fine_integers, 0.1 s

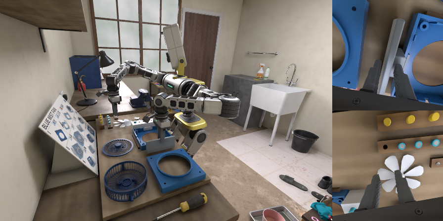R 485 -37 119, -1 0 -100, 12 -99 0, 26. L 312 320 87, -1 0 -100, -2 -100 0, 24. Base. Camera 590 959 514, -40 -84 -36, -91 42 3
48470,-3661,11868,-31345,-1865,135,2617,31172,31991,8725,31396,-240,-161,2405,0,0,0

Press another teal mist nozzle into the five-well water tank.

51479,-6575,11069,-31366,-1865,79,2617,31171,31995,8718,31410,-246,-142,2405,-18,-2,1
